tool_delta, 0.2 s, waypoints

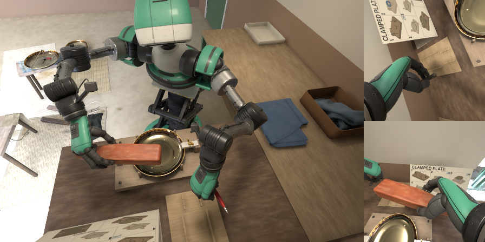R -201 509 259, 55 84 -3, -5 0 -100, 44, tips 15 16 125, 24 77 125, 6 75 125, -10 43 56, -22 42 51. L 109 592 185, 53 85 -3, 74 -44 50, 8, tips 15 -34 124, 24 -56 125, 7 -58 125, -10 -43 56, -22 -41 51. Base. Camera 796, 2 80 60, 100 -2 0

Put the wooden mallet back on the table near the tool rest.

R501500499500500500485t504535490i498482496m499484495r500500500l500500500 L513493511495491534492t502485495i498509496m499506497r500500500l500500500 B500500500
